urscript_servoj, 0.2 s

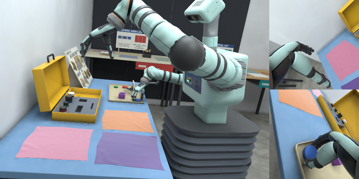R joints -32 40 32 129 97 -80 -12, 257 -418 17, 0 0 -100, 87 49 0, 38, tips 13 13 104, 18 64 105, 3 64 105. L joints 100 60 -52 99 113 -117 98, 548 153 372, 0 0 -100, -100 0 0, 81, tips 13 10 103, 18 -89 104, 3 -90 105. Torso joints 223. Base. Camera 566 955 488, -19 -94 -28, -98 17 11
servoj([-0.5629, 0.7011, 0.5586, 2.2430, 1.6926, -1.3926, -0.2122]) # right
rq_move(134) # right
set_thumb([0.013, 0.013, 0.104]) # right
set_index([0.018, 0.064, 0.105]) # right
set_middle([0.003, 0.064, 0.105]) # right
servoj([1.7434, 1.0432, -0.9071, 1.7300, 1.9720, -2.0486, 1.7072]) # left
rq_move(0) # left
set_thumb([0.013, 0.010, 0.103]) # left
set_index([0.018, -0.089, 0.104]) # left
set_middle([0.003, -0.090, 0.105]) # left
set_torso([0.223])
set_base([0.000, 0.000, 0.0000])

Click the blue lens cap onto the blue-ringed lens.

rq_move(179) # right
set_thumb([0.014, 0.027, 0.102]) # right
set_index([0.018, 0.055, 0.104]) # right
set_middle([0.003, 0.058, 0.104]) # right
set_base([0.000, 0.000, 0.0001])
